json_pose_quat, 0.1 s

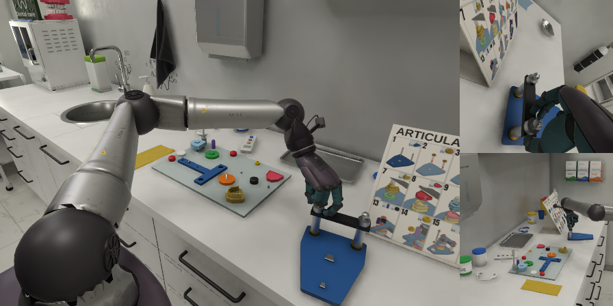R 557 -150 110, 0 0 -100, -20 -98 0, 35, tips 15 23 124, 24 72 125, 6 72 125, -10 40 66, -21 39 59. Base. Camera -3 -321 549, 68 56 -48, 63 -78 -1
{"arm": {"position": [0.557, -0.150, 0.110], "rotation": [0.000, -0.995, 0.098, 0.001], "gripper": 0.035, "thumb": [0.015, 0.023, 0.124], "index": [0.024, 0.072, 0.125], "middle": [0.006, 0.072, 0.125], "ring": [-0.010, 0.040, 0.066], "little": [-0.021, 0.039, 0.059]}, "base": [0.000, 0.000, 0.000]}

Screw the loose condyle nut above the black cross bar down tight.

{"arm": {"position": [0.555, -0.150, 0.111], "rotation": [0.000, -0.996, -0.092, -0.003], "gripper": 0.036, "thumb": [0.015, 0.021, 0.125], "ring": [-0.010, 0.040, 0.067], "little": [-0.021, 0.040, 0.060]}}
